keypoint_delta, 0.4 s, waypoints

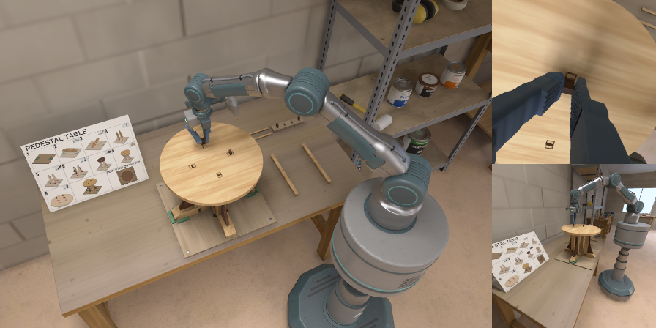R -128 1169 1033, 2 100 2, 91 -3 42, 14. Base. Camera 2247, 2 79 62, 100 -2 0

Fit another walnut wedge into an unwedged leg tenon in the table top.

R505505501497499496489502492 B500500500
